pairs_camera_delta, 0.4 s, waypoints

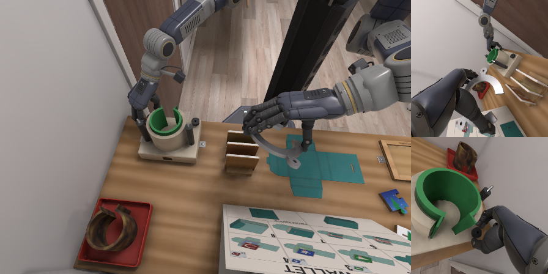R -188 -72 708, 2 50 86, -67 65 -36, 32, tips 15 24 124, 23 71 125, 6 71 125, -10 40 66, -22 39 59. L 148 -4 448, -31 71 63, 91 41 0, 96, tips 15 23 118, 21 -110 122, 4 -110 123, -13 -106 122, -27 -101 104. Base. Camera 640, -2 -50 -86

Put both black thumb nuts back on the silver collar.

R: position x=+0 y=+2 z=+4 rotation rx=+0.0 ry=-0.1 rz=+0.0 grip=-4 thumb thumb_x=+0 thumb_y=+5 thumb_z=+0 index index_x=+0 index_y=-3 index_z=+0 middle middle_x=+0 middle_y=-4 middle_z=+0 ring ring_x=+0 ring_y=+0 ring_z=+0 little little_x=+0 little_y=+0 little_z=-1 | L: position x=+0 y=+0 z=+0 thumb thumb_x=-3 thumb_y=-10 thumb_z=+3 index index_x=-3 index_y=+13 index_z=+3 middle middle_x=+1 middle_y=+6 middle_z=+1 ring ring_x=+2 ring_y=+6 ring_z=+1 little little_x=+0 little_y=-1 little_z=-1 | base forward=+0 left=+0 turn_left=+0.0
